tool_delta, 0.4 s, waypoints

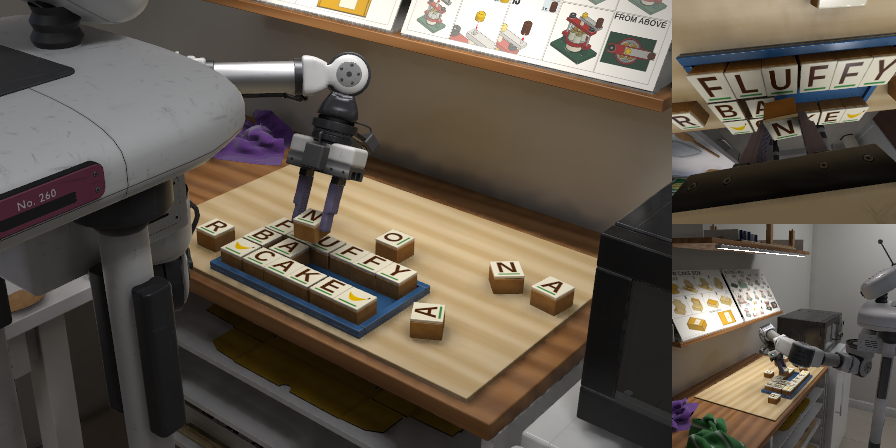R -38 676 1346, -24 90 -36, 84 1 -54, 39. Base. Camera 1624, 0 45 89, 100 0 0

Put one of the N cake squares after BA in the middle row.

R482519510507500516499 B500500500
